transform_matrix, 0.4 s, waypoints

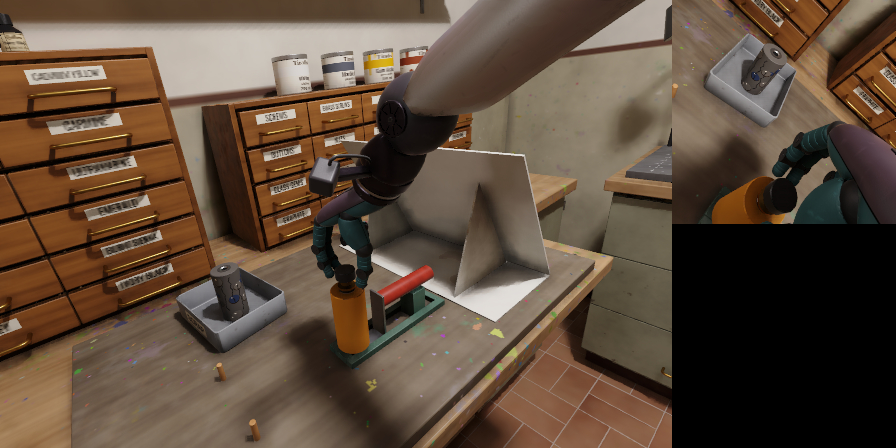R 493 58 1024, -1 0 -100, 100 9 -1, 40, tips 15 19 124, 24 74 125, 6 74 125, -10 40 66, -21 40 59. Base. Camera 164 295 1266, 76 -53 -38, -61 -79 -11
matrix: -0.092 0.996 -0.013 0.493 0.996 0.092 0.000 0.058 0.001 -0.013 -1.000 1.024; gripper: 0.040; thumb: 0.015 0.019 0.124; index: 0.024 0.074 0.125; middle: 0.006 0.074 0.125; ring: -0.010 0.040 0.066; little: -0.021 0.040 0.059
base: 0.000 0.000 0.000

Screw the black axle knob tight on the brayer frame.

matrix: -0.551 0.835 -0.002 0.494 0.835 0.551 -0.002 0.058 -0.001 -0.003 -1.000 1.024; thumb: 0.016 0.020 0.124; index: 0.024 0.075 0.125; ring: -0.010 0.040 0.065
base: 0.001 0.000 0.000
